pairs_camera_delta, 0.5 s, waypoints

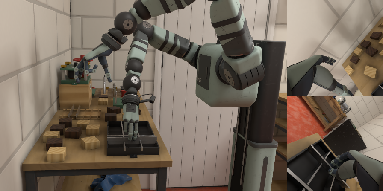R -41 147 997, -8 98 18, 6 18 -98, 0, tips 12 33 104, 20 44 105, 5 46 105, -8 36 47. L -158 -52 900, -3 98 22, 99 1 12, 81, tips 13 11 103, 20 -89 104, 6 -89 105, -8 -34 56. Base. Camera 404, 3 -98 -22

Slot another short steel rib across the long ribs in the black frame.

R: position x=+0 y=+13 z=+3 rotation rx=+0.0 ry=+0.4 rz=+0.0 thumb thumb_x=+1 thumb_y=+11 thumb_z=-4 index index_x=-2 index_y=-5 index_z=-2 middle middle_x=+0 middle_y=-4 middle_z=-2 ring ring_x=+0 ring_y=+0 ring_z=+0 | L: rotation rx=-0.1 ry=+0.0 rz=+0.0 thumb thumb_x=+0 thumb_y=+0 thumb_z=+0 index index_x=+0 index_y=+0 index_z=+0 middle middle_x=+0 middle_y=+0 middle_z=+0 ring ring_x=+0 ring_y=+0 ring_z=+0 | base forward=+0 left=+0 turn_left=+0.0
